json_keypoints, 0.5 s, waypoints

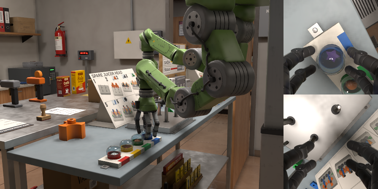R 542 -316 1046, 0 1 -100, 77 64 0, 53, tips 19 -34 147, 18 35 147, -18 35 147, -18 -35 147. L 390 1 903, 0 0 -100, -81 58 0, 52, tips 18 34 147, 18 -34 146, -18 -34 146, -18 34 146. Base. Camera -162 1049 1241, 47 -87 -15, -88 -48 -2
{"right": {"points": [541.9, -316.5, 1165.7, 513.7, -339.3, 1045.5, 569.8, -292.2, 1045.8], "thumb": [18.9, -34.5, 146.9], "index": [18.4, 34.8, 146.8], "middle": [-18.4, 34.8, 147.0], "ring": [-18.4, -34.6, 146.8]}, "left": {"points": [389.3, 0.9, 1023.3, 360.2, 22.2, 903.3, 418.9, -20.0, 903.3], "thumb": [18.2, 34.3, 146.6], "index": [18.4, -34.0, 146.4], "middle": [-18.4, -33.9, 146.0], "ring": [-18.4, 33.9, 146.1]}, "base": [0.0, 0.0, 0.000]}

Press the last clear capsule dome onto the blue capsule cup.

{"right": {"points": [542.0, -316.3, 1165.5, 513.9, -339.1, 1045.5, 569.6, -292.4, 1045.6], "thumb": [18.8, -34.2, 146.4], "index": [18.4, 35.0, 146.3], "middle": [-18.4, 35.3, 146.5], "ring": [-18.4, -34.5, 146.9]}, "left": {"points": [408.2, 13.3, 1090.0, 379.0, 34.8, 969.9, 438.0, -7.8, 970.0], "thumb": [18.1, 34.1, 146.2], "index": [18.4, -34.3, 146.0], "middle": [-18.4, -34.1, 147.0], "ring": [-18.4, 33.6, 146.1]}, "base": [0.1, 0.0, 0.000]}
